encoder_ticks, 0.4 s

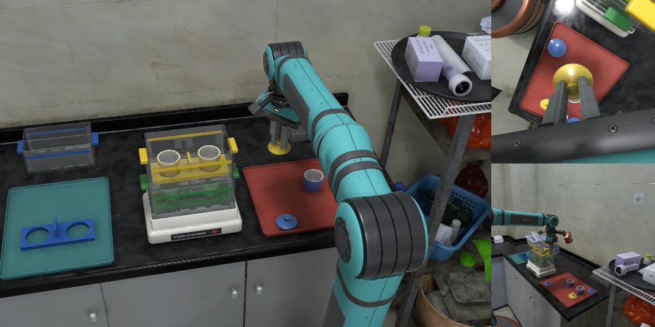R joints -22 -11 108 0 82 48, 510 182 983, 1 0 -100, 43 90 0, 16. Base. Camera -653 77 1893, 75 12 -65, 18 -98 2
1796,1924,3278,2045,2986,2589,16,0,0,2048

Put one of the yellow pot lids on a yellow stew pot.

1666,1955,3190,2050,3044,2718,0,0,0,2048
